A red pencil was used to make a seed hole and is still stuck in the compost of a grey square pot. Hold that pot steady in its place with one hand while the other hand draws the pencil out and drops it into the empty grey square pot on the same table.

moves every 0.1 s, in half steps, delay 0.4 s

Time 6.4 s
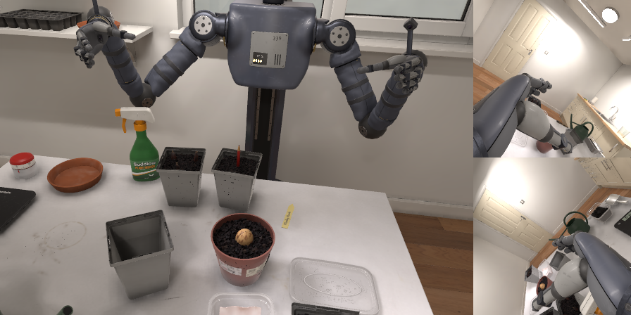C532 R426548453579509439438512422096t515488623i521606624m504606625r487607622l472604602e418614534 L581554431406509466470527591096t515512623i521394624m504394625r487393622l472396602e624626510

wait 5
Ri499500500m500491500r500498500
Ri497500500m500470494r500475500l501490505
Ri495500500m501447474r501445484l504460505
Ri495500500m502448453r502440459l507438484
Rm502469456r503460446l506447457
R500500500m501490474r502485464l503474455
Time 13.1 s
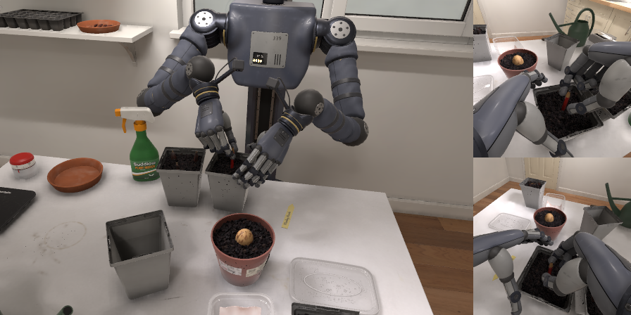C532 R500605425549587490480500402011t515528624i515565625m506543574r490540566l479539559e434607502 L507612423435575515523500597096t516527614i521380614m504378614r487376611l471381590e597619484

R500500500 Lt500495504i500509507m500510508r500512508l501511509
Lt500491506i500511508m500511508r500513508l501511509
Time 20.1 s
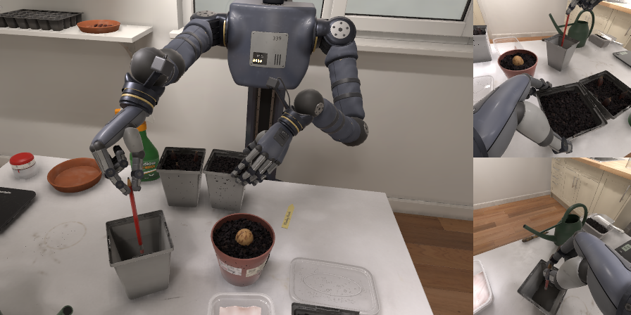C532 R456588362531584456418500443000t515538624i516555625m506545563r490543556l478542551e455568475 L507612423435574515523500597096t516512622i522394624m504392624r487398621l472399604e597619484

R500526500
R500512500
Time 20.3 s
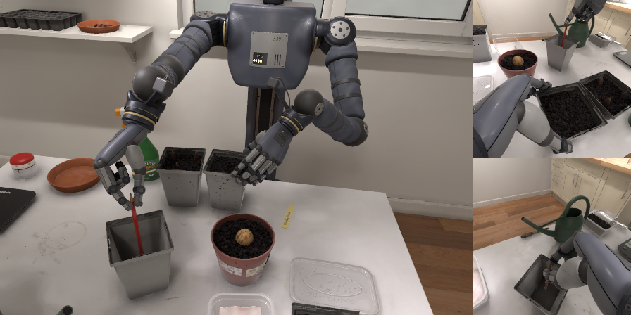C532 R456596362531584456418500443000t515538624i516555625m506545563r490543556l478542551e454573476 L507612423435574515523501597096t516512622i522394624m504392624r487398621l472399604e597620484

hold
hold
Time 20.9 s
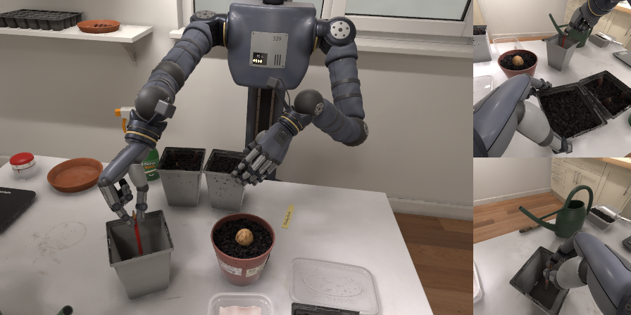C532 R456604362531584456418500443000t515538624i516555625m506545563r490543556l478542551e454578477 L507612423435574515523501597096t516512622i522394624m504392624r487398621l472399604e597620484

Rt500498500i500502500
Rt500497500i500503500
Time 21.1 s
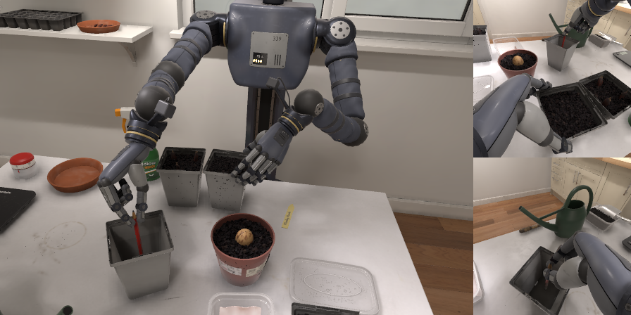C532 R456604362531584456418500443000t515538624i516555625m506545563r490543556l478542551e454578477 L507612423435574515523501597096t516512622i522394624m504392624r487398621l472399604e597620484

Rt500497500i500504500
Rt500493500i499508500m500500502r500499502l500499501
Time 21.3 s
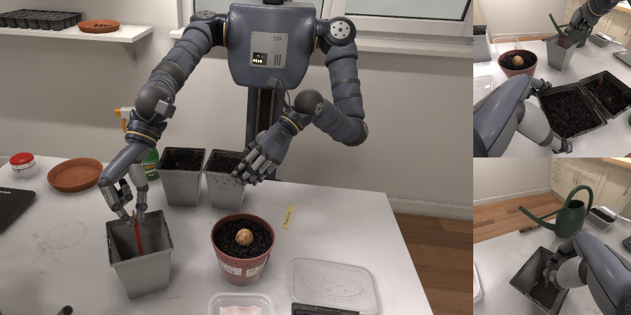C532 R456604362531584456418500443000t515538624i516555625m506545563r490543556l478542551e454578477 L507612423435574515523501597096t515512622i522394624m504392624r487398621l472399604e597620484

Rt500489500i499512500m500497504r500497503l500499504
Rm500499507r500498506l500499503
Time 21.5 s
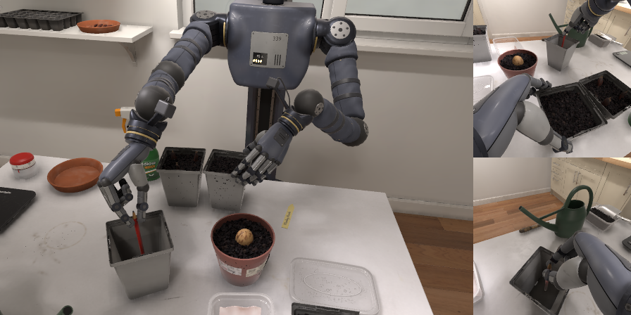C532 R456604362531584456418500443000t515536624i516556626m506545563r490543556l478542551e454577477 L507612423435574515523500597096t516512623i521393624m504392624r487398621l472399604e597620484

Ri499506500m500500504r500499504l501499505
Rm500500503r500500503l501499504 Lt499490502m501504501
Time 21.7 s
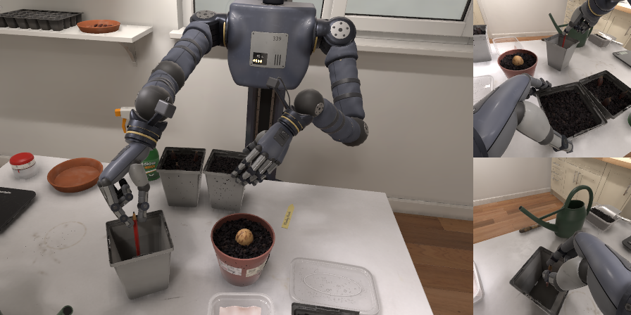C532 R456604362531584456418500443002t515535624i516559626m506545563r490543556l478542551e454577477 L507612423435574515523500597096t516512623i521393624m504392624r487398621l472399604e597620484

Rt500499500m500500502r500500502l500500503
Rr500500502l500500502
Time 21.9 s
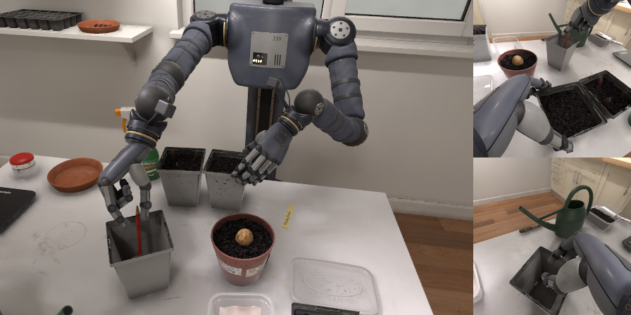C532 R456604362531584456418500443012t515528624i516566626m506543566r490541558l478541553e454577477 L507612423435574515523500597096t517512623i521393624m504392624r487398621l472399604e597620484

Rm500500502r500500502
Rm500500502r500500502
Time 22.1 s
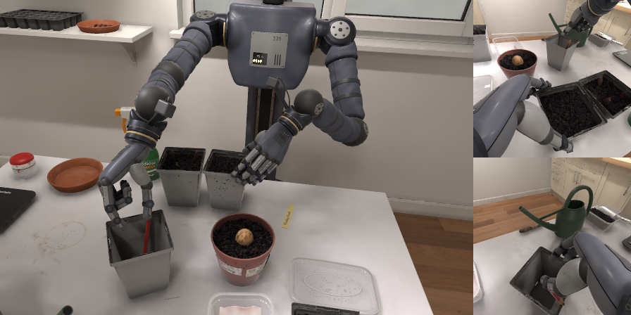C532 R456604362531584456418500443017t515525624i515570626m506544569r490540561l478540556e454577477 L507612423435574515523500597096t517512623i521393624m504392624r487398621l472399604e597620484

Rm500500502r500500502l501500501
Rm500500502r500500502 Lt498490502
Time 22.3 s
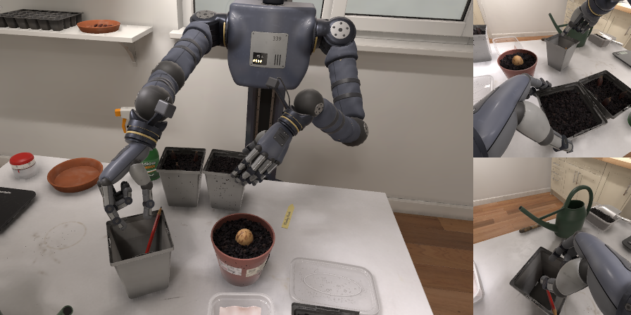C532 R456604362531584456418500443017t515524624i515570626m506543570r490540563l478540558e454577477 L507612423435574515523500597096t517512623i521393624m504392625r487398621l472399604e597620484

Rm500500502l500499501
R500494500t500492500i500508500m500501502 Lt499495501i500502501m500502500
R500480500t500484500i500516500 L500502500t501500500i500499500m500501500
R501460502i500514500 L504496499t500502500i500498499m500498499r500498500l500498499
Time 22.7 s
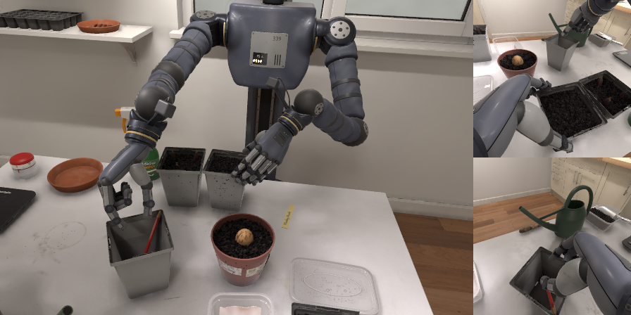C532 R456604362531584456418500443017t515524624i515570626m506543572r490540565l478540559e454577477 L507612423435574515523500597096t517512623i521393624m504392625r487398621l472399604e597620484

R502442506 L512486498t500503499i499497498m500497498r500497500l500497498
R501424515 L525470493t500503499i499494496m500496497r500495500l500495497
R502410527 L535452491t500506497i500487493m500492495r500490496l500491494
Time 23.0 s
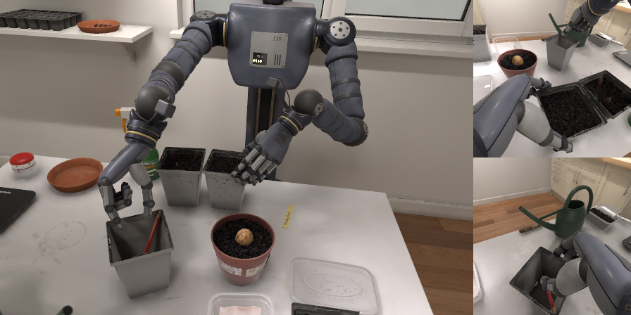C532 R456604362531584456418500443019t515523624i515571626m507543573r490540566l478539560e454577477 L507612423435574515523500597096t516511623i521393624m504392625r487398621l472399604e597620484

R503412535 L544436492t499512494i500484490m500485490r500488493l499485489
R505430541 L550422490t500516490i500485488m500488491r500485490l498483486
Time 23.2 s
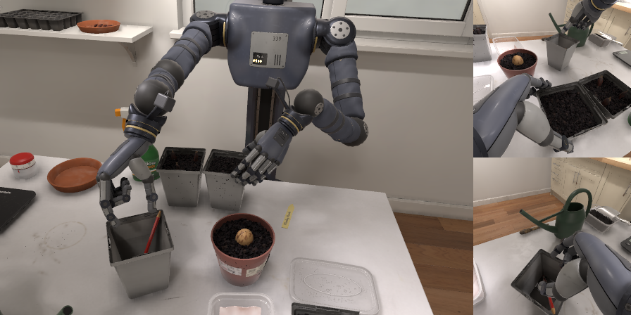C532 R456600362531584456418500443037t515512624i515583626m506544574r490540566l478539560e453576477 L507612423435575516523500597096t517513622i522392623m504392624r487397621l472399603e597619484

R504452539e471496509 L549420488t497511492i500491492m500492494l499491491
R503472531 L541430491t498506495i500497496m500498498r500492495l500497497
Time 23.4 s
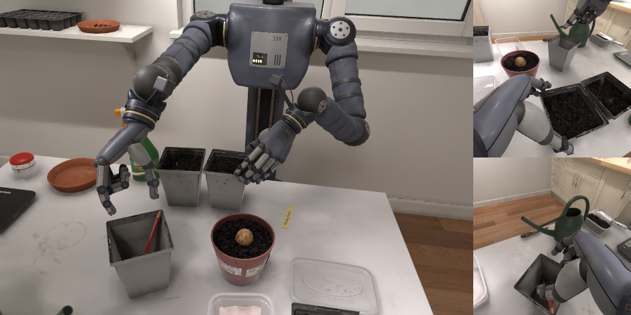C532 R456592364531584456418500443041t515509624i515585626m506544574r490540566l478539560e452573477 L509609422435575516523500597096t517514622i521393624m504389623r487394621l472396602e598618483

R501486521 L528446494t499501499m500500501
L519462495l500499499
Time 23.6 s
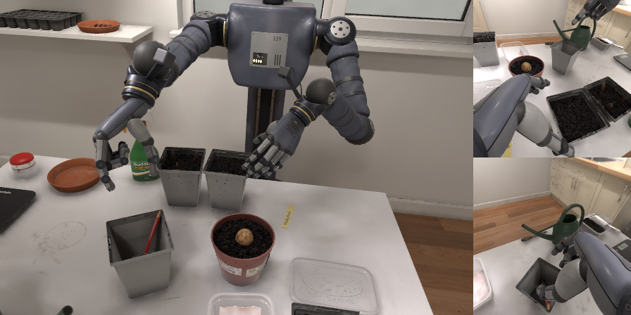C532 R456582367531584456418500443042t515508624i515585626m506544574r490540566l478539560e449572478 L514603421435575515523500597096t517520620i521384619m504383619r487387618l471388597e600615480

R501500502 L511478496
R502500499 L504490499
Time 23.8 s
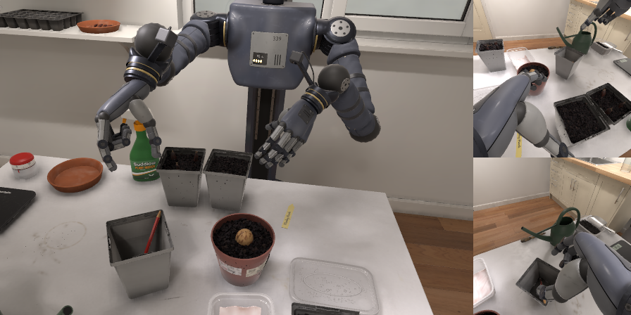C532 R457577371531584455418500443042t515508624i515585626m506544574r490540566l478539560e446572479 L518596420435574515523500597096t517528615i521378614m504376614r487381613l470380590e603611477

hold
hold
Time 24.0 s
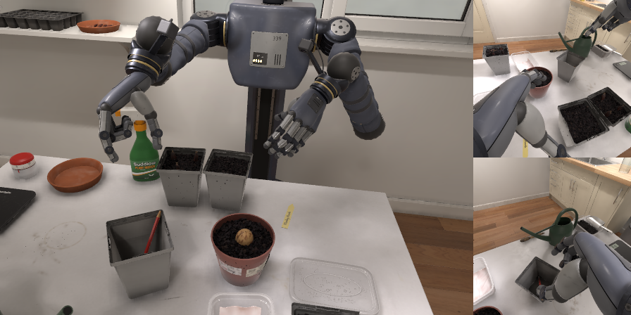C532 R457574374531584455418500443042t515508624i515585626m506544574r490540566l478539560e444572479 L522589420435575515523500597096t515531612i521376612m504375613r487376611l471380590e604608475

hold
hold
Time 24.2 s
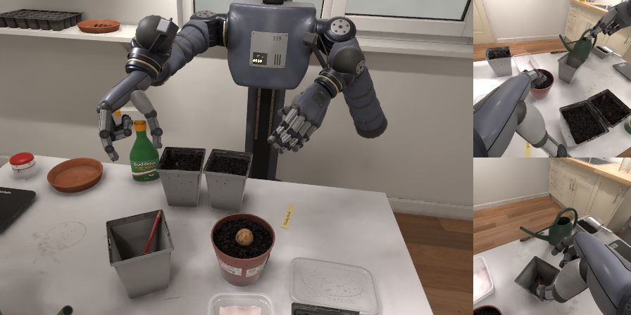C532 R457574375531584456418500443042t515508624i515585626m506544574r490540566l478539560e444572480 L524585419435575515523500597096t515530612i521376612m504376614r487375610l471380589e604606474

hold
hold
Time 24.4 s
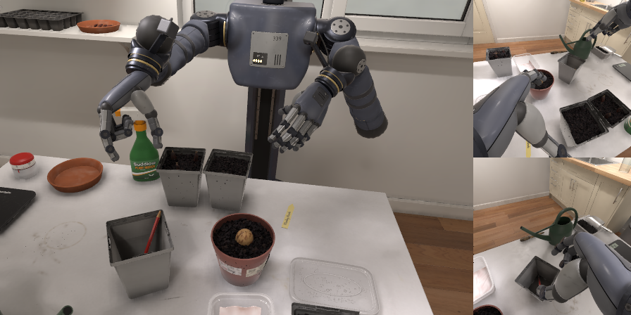C532 R457574375531584456418500443042t515508624i515585626m506544574r490540566l478539560e444572479 L524584419435575516523500597096t515530613i521376612m504376614r487375610l471380589e604606473

hold
hold
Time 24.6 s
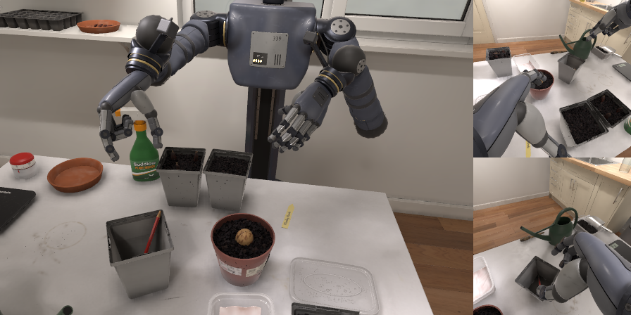C532 R457574375531584456418500443042t515508624i515585626m506544574r490540566l478539560e444572479 L524584419435575516523500597096t515530613i521376612m504376614r487375610l471380589e604606473

hold
hold
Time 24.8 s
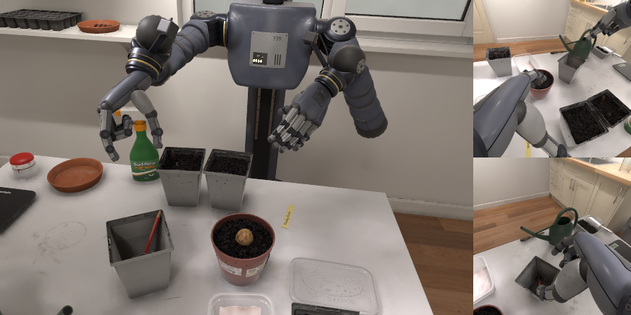C532 R457574375531584456418500443042t515508624i515585626m506544574r490540566l478539560e444572479 L524584419435575516523500597096t515530613i521376612m504376614r487375610l471380589e604606473

hold
hold
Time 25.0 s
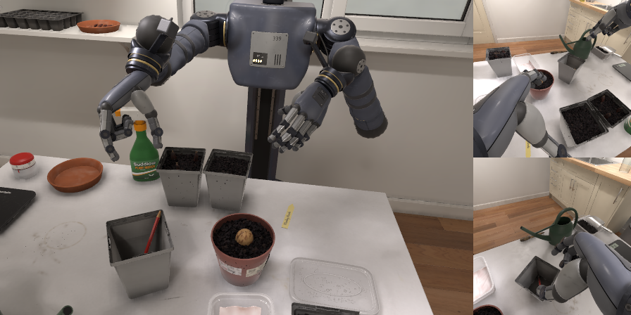C532 R457574375531584456418500443042t515508624i515585626m506544574r490540566l478539560e444572479 L524584419435575515523500597096t515530613i521376612m504376614r487375610l471380589e604606473

done
